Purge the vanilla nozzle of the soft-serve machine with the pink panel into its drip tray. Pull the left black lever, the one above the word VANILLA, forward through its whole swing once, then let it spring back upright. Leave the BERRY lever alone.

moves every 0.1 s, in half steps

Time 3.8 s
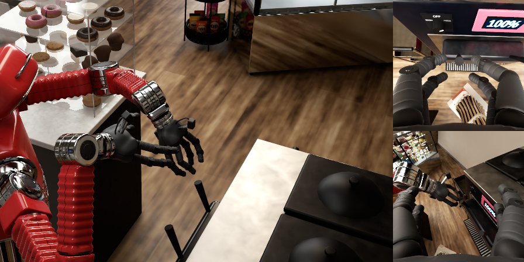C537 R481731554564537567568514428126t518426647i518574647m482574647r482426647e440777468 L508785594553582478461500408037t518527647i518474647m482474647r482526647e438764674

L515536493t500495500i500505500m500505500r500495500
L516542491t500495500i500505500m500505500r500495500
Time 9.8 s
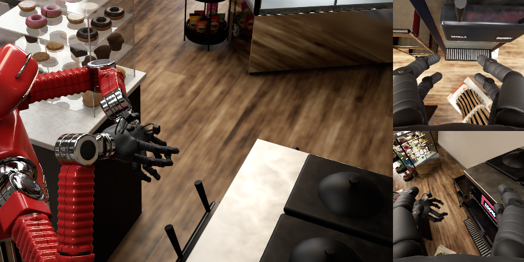C537 R481731554564537567568514428126t518426647i518574647m482574647r482426647e440777468 L483798604553582478461500408060t518538647i518462647m482462647r482538647e432773694

hold
hold
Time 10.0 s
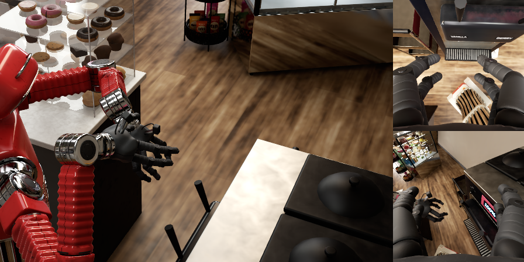C537 R481731554564537567568514428126t518426647i518574647m482574647r482426647e440777468 L483798604553582478461500408060t518538647i518462647m482462647r482538647e432773694

done
